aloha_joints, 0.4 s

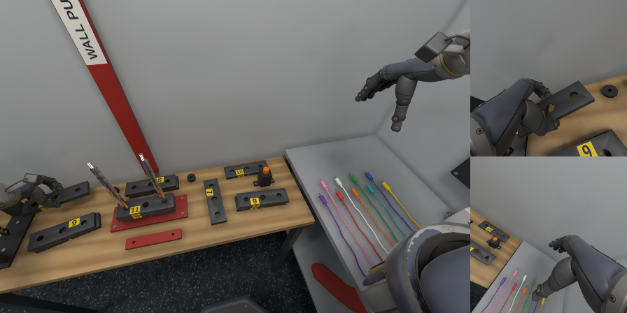R joints 84 87 -46 98 85 -98 11, 419 -418 1147, 0 0 -100, 100 0 0, 96, tips 15 -12 123, 21 106 124, 4 106 125, -13 107 122, -28 104 102. L joints 67 53 -59 65 53 -59 0, 572 482 837, 6 -15 -99, -97 -25 -2, 48, tips 16 -16 124, 23 -79 125, 6 -79 125, -10 -43 56, -22 -42 51. Torso joints 556. Base. Head -12 48. Camera 112 -16 1416, 65 -15 -74, -22 -98 0
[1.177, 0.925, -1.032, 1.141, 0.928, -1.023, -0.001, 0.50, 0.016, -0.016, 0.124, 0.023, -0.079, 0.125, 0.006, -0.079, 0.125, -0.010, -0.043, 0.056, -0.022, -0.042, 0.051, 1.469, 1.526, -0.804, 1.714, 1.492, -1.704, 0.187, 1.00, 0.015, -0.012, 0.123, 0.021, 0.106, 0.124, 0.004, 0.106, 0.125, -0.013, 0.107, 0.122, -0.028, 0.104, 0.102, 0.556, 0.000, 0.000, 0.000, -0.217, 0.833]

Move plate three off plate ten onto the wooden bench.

[1.159, 0.854, -1.049, 1.047, 0.916, -0.903, -0.069, 0.34, 0.019, -0.054, 0.112, 0.022, -0.057, 0.120, 0.005, -0.059, 0.119, -0.011, -0.043, 0.056, -0.021, -0.041, 0.051, 1.472, 1.524, -0.803, 1.715, 1.493, -1.704, 0.186, 1.00, 0.015, -0.012, 0.123, 0.021, 0.106, 0.124, 0.004, 0.106, 0.125, -0.013, 0.107, 0.122, -0.028, 0.104, 0.102, 0.556, 0.000, 0.000, 0.000, -0.217, 0.832]
